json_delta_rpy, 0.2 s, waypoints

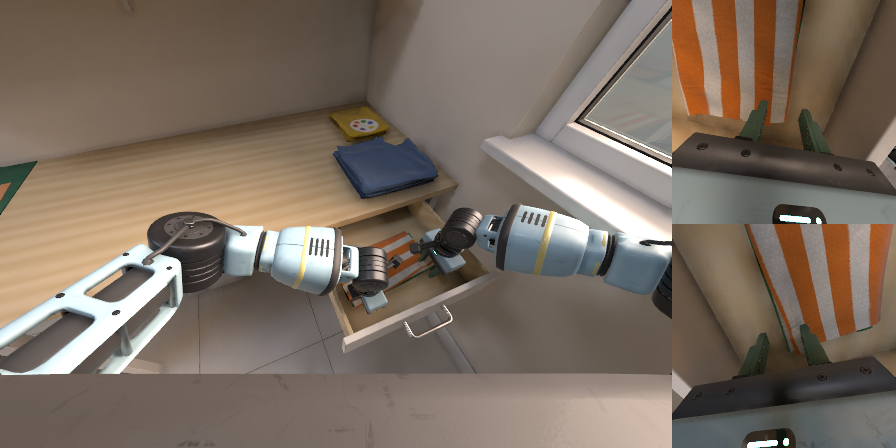R 508 -274 699, 7 3 -100, 93 37 8, 44. L 416 -80 698, 11 -7 -99, -93 -36 -7, 44. Base. Head 0 52. Camera 190 0 1303, 62 0 -78, 0 -100 0

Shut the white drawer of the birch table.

{"right": {"position": {"x": -9.5, "y": -3.1, "z": 0.5}, "rotation": {"roll": -1.0, "pitch": 2.7, "yaw": 0.0}}, "left": {"position": {"x": -9.3, "y": -4.2, "z": 0.5}, "rotation": {"roll": -1.0, "pitch": 3.0, "yaw": 0.0}}}
